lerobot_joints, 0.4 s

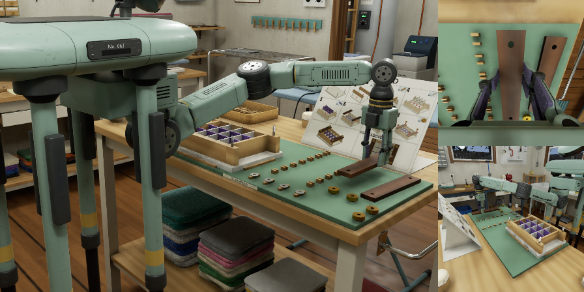R joints 5 109 93 64 72 95 -64, 723 -390 916, 1 0 -100, -10 -100 0, 43. Torso joints 585. Base. Camera -531 -917 1354, 71 64 -31, 67 -74 1
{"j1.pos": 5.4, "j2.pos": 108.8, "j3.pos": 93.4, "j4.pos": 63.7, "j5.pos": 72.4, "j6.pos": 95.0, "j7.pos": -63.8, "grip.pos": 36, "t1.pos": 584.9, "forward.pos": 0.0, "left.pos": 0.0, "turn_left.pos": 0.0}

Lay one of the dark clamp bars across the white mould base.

{"j1.pos": -13.6, "j2.pos": 115.7, "j3.pos": 84.8, "j4.pos": 79.3, "j5.pos": 65.7, "j6.pos": 99.3, "j7.pos": -63.4, "grip.pos": 27, "t1.pos": 584.8, "forward.pos": -0.1, "left.pos": -0.1, "turn_left.pos": 0.0}
